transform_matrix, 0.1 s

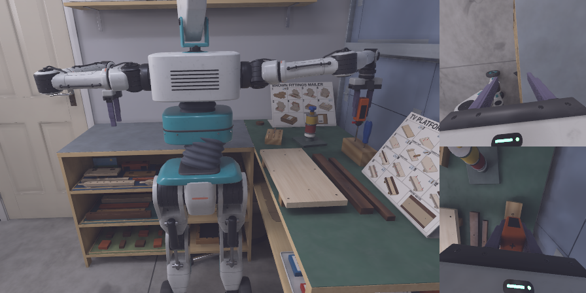R 181 -753 207, 0 0 -100, -1 -100 0, 42. L 302 420 173, 0 0 -100, 100 3 0, 81. Base. Camera -1040 -46 542, 93 -3 -36, -4 -100 -2
right matrix: 1.000 -0.012 -0.002 0.181 -0.012 -1.000 0.000 -0.753 -0.002 0.000 -1.000 0.207; gripper: 0.042
left matrix: -0.028 1.000 -0.003 0.302 1.000 0.028 -0.001 0.420 -0.001 -0.004 -1.000 0.173; gripper: 0.081
base: 0.000 0.000 0.000

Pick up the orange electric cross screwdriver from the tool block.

right matrix: 1.000 -0.013 -0.002 0.188 -0.013 -1.000 -0.001 -0.737 -0.002 0.001 -1.000 0.238; gripper: 0.032
left matrix: -0.028 1.000 -0.004 0.302 1.000 0.028 -0.001 0.421 -0.001 -0.004 -1.000 0.173
